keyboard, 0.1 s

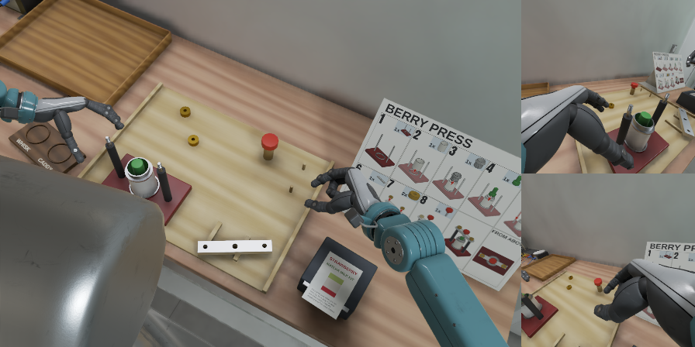R 137 735 403, -71 67 23, 31 0 95, 15, tips 15 25 125, 15 68 126, 7 44 74. L -301 824 567, 60 66 -44, -61 2 -79, 95, tips 15 9 124, 21 -100 125, 4 -101 125. Camera 960, 4 86 51, 100 -5 0

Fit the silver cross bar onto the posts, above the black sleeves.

L> d8 r11 s6 q2 j1 x23 thumb 0 -4 0 index 0 3 0 middle 0 4 0
